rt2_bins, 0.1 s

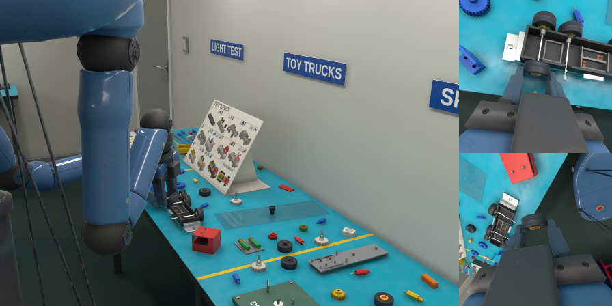R 351 -214 160, 24 0 -97, -95 22 -24, 42. L 600 -68 22, 43 -51 -74, -77 -64 0, 42. Base. Camera -752 -662 668, 92 23 -31, 24 -97 1

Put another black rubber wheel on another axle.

0 128 128 128 128 128 128 166 126 131 128 128 128 128 167 128 128 128
